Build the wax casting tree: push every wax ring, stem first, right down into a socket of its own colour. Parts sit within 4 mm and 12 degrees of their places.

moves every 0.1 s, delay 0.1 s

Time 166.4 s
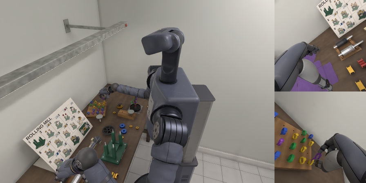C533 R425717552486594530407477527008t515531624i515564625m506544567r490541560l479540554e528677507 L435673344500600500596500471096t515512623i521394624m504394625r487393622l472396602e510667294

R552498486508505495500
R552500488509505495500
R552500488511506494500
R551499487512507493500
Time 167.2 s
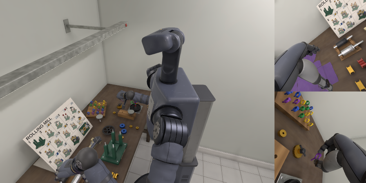C533 R470714542510579560410482539008t515531624i515564625m506543567r490541560l479540554e562682482 L435673344500600500596500471096t515512623i521394624m504394625r487393622l472396602e510667294

R539498487515509492500e525488496
R532500490514509492500e517491499
R524502494513508493500e507494503
R514503498510506495500e502497504
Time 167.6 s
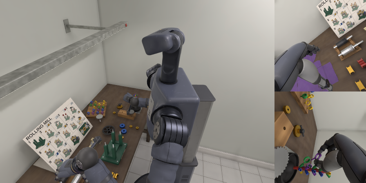C533 R487713537527563573414483547008t515531624i515564625m506543567r490541560l479540554e574677479 L435672344500600500596500471096t515512623i521394624m504394625r487393622l472396602e510667294

R505502500
hold
hold
R500500500500500499500
hold
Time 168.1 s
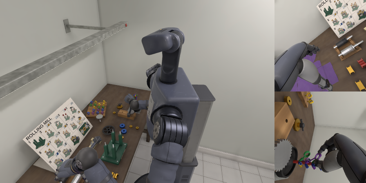C533 R489713537532557576415482549008t515531624i515564625m506543567r490541560l479540554e574676480 L435672344500600500596500471096t515512623i521394624m504394625r487393622l472396602e510667294

hold
R503503500501497503500
R505505501503495505500
R506505502502496503500
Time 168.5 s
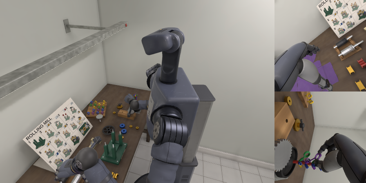C533 R489714537530557577414481548008t515531624i515564625m506543567r490541560l479540554e575676480 L434673344500600500596500471096t515512623i521394624m504394625r487393622l472396602e510667294

R504505503
R503505504
R503505504
R503504504
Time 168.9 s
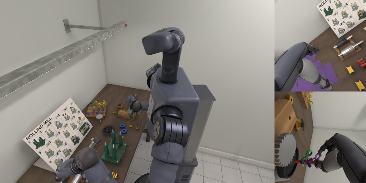C533 R491716538526556579413478544008t515531624i515564625m506543567r490541560l479540554e578673480 L435672344500600500596500471096t515512623i521394624m504394625r487393622l472396602e510667294

R503504503
R502503502
hold
hold
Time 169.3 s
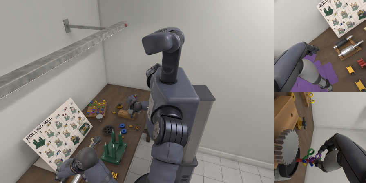C533 R492718540526556579413478544008t515531624i515564625m506543567r490541560l479540554e578673481 L435672344500600500596500471096t515512623i521394624m504394625r487393622l472396602e510667294

Rt501504499i501496499r500501499l500500499
Rt500501500i500499500r500500499l500500499
Rt500499500i500501500r500499500l500500501
Rt500498500i500502500r500500501l500500501
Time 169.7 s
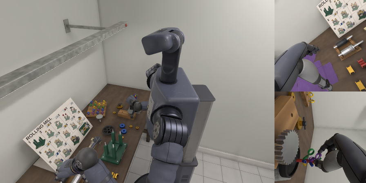C533 R492718540526556579413478544008t515531624i515565626m506543567r490541559l478540554e578673481 L435673344500600500596500471096t515512623i521394624m504394625r487393622l472396602e510667294

Rt500496500i500503500
Ri500503500
Rt500497500i500502500m500500502r500500501l501500501
Rt500498500r500499503l500500502
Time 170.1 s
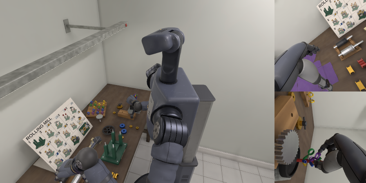C533 R492718540526556579413478544013t515527624i515568626m506543566r490541560l478540555e578673481 L435673344500600500596500471096t515512623i521394624m504394625r487393622l472396602e510667294

R500499499m500500502r500499504
R499496494m500500502r500499504l500500502
R496493489499499500500m500500502r500500502
R489490486495497498500m500500502r500500502l500500502
